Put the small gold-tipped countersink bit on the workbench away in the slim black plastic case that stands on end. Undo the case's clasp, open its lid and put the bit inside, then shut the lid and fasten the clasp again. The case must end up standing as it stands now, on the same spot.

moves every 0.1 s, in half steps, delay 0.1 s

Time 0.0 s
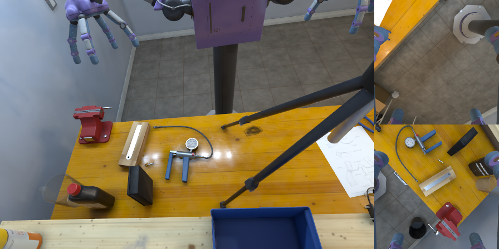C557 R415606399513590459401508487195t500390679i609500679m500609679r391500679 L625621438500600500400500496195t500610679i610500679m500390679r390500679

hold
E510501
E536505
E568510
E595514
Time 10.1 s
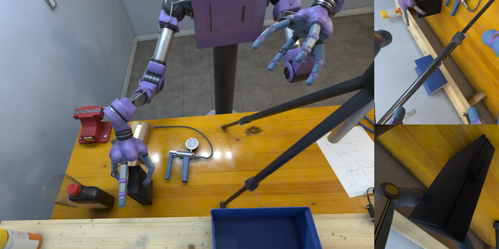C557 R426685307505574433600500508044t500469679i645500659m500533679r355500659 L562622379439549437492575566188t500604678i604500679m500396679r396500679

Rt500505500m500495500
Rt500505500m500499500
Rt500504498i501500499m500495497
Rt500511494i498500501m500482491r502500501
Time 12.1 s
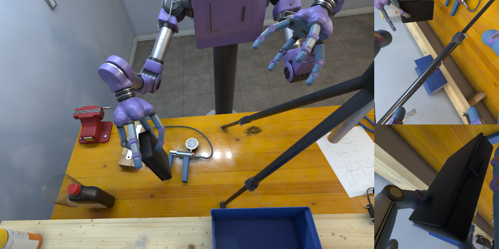C557 R450650325528568433596484524034t500475678i624500674m501529678r374500673 L562622379439549437492575566188t500604678i604500679m500396679r396500679

R583432565497478480500
R581434567499480482500m496469482r499500499
R581434569499480482500
R581434569499478482500
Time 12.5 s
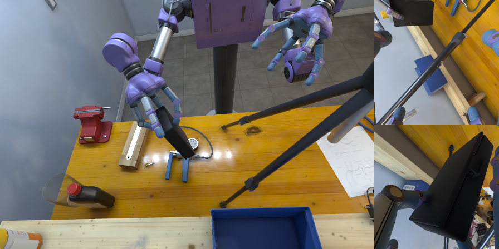C557 R467635339545563437589473537034t500475678i624500674m502529678r374500673 L562622379439549437492575566188t500604678i604500679m500396679r396500679

R577436571499478482500r503500501
R577434573501478482500
R577436575501478482500r504500502
R577438575501478482500r505500503
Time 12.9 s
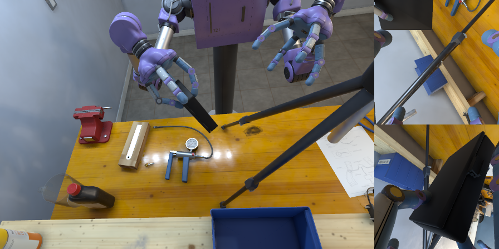C557 R484622354561556444579463550034t500475678i624500674m501529678r377500674 L562622379439549437492575566188t500604678i604500679m500396679r396500679

R581440573503478482500
R593452560503480482500
R604466544503480484500
R609490518502484488500
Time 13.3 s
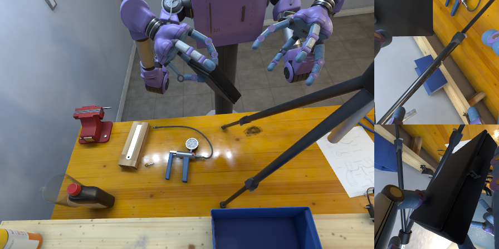C557 R503611369574548454566454559034t500475678i624500674m501529678r381500676 L562622379439549437492575566188t500604678i604500679m500396679r396500679

R606508492502490494500 L500500500
R603522476504494498500
R603528472504496500500
R593528474502498502500
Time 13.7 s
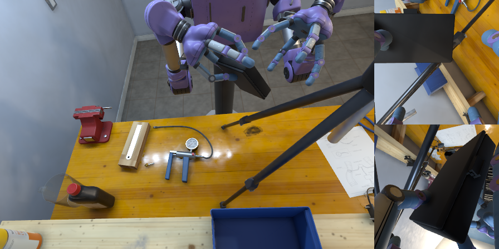C557 R526613367579546460560451563034t500475678i624500674m501529678r381500676 L562622379439549437492575566188t500604678i604500679m500396679r396500679

R575520483502500504500t501520489m495469482r500500499
R548512490
R520504497
Rt501520489r503500501
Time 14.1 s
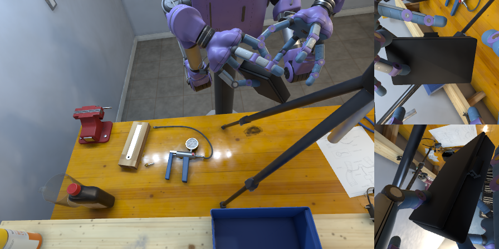C557 R540617363579549462561451563034t500475678i624500674m501529678r382500676 L562622379439549437492575566188t500604678i604500679m500396679r396500679

R498498500
R500498500502500500500
hold
hold
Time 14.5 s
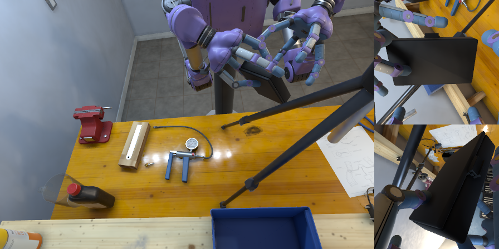C557 R540617363578549462561451562034t500475678i624500674m501529678r385500677 L562622379439549437492575566188t500604678i604500679m500396679r396500679

hold
L486512489
L471526477498500502500
L463532471496498504500
